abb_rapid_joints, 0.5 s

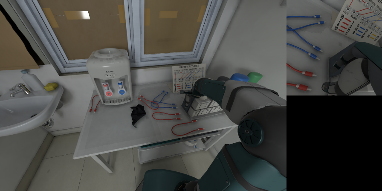R joints 3 5 113 35 3, 534 -10 900, -17 4 -98, 98 -10 -17, 14, tips 15 26 125, 16 67 126, 6 44 74. Torso joints 437. Base. Camera 22 190 1397, 73 15 -66, 20 -98 0
MoveAbsJ [3.2,4.8,112.9,35.3,3.2], vmax, fine, tool0;
g_MoveTo 14.3;
Set_thumb [15.2,26.3,124.7];
Set_index [15.6,67.0,125.8];
Set_middle [6.2,44.0,74.4];
Set_torso [437.5];
Set_base [0.0,0.0,0.0];

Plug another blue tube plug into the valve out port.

MoveAbsJ [-2.2,21.0,106.3,16.2,-3.9], vmax, fine, tool0;
g_MoveTo 14.0;
Set_thumb [15.0,26.0,124.9];
Set_index [15.5,67.0,125.8];
Set_middle [6.1,44.2,74.5];
